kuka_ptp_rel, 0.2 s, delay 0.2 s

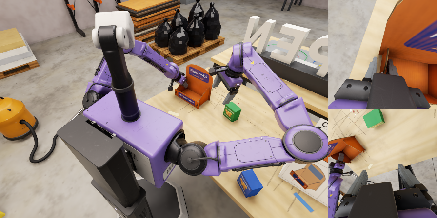R joints 134 60 75 114 89 111 -125, 415 -190 272, 5 23 -97, -58 -78 -21, 90. L joints 132 8 22 96 -77 -19 73, 636 126 49, 56 -12 -82, -19 -98 1, 30. Torso joints 637. Base. Camera -208 -353 790, 55 44 -71, 58 -81 -5

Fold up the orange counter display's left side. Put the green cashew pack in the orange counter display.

R: PTP_REL {A1 0.03, A2 -0.01, A3 0.04, A4 0.08, A5 0.01, A6 -0.01, A7 0.10}
L: PTP_REL {A1 3.81, A2 1.13, A3 0.12, A4 3.73, A5 0.87, A6 -0.69, A7 -0.08}
L: GRIP(29.5)
